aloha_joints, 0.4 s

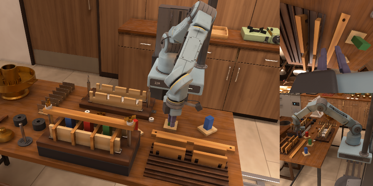R joints -27 51 -30 84 12 62 35, 644 91 118, -1 0 -100, -90 -43 1, 21. Torso joints 589. Base. Camera 1417 124 704, -84 -19 -51, -24 97 5
[-0.463, 0.892, -0.529, 1.469, 0.216, 1.088, 0.616, 0.29, 0.589, 0.000, 0.000, 0.000]

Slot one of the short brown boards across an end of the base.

[-0.525, 1.038, -0.628, 1.260, 0.294, 1.221, 1.015, 0.29, 0.589, 0.000, 0.000, 0.000]
